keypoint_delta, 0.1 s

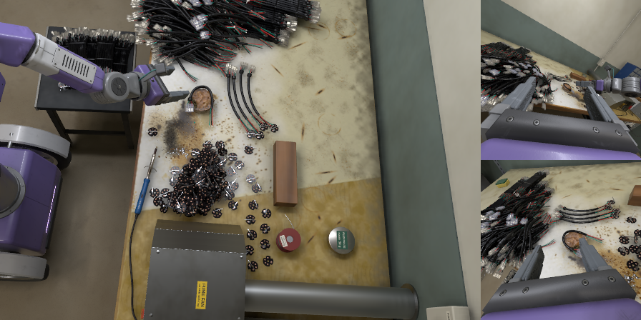R -18 1035 620, 67 58 47, 53 7 -84, 69. L -257 946 860, 96 7 -27, -24 -28 -93, 94. Camera 1156, 14 92 36, 99 -15 0

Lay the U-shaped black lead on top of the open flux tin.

R492497495486498521512502480 L500500500
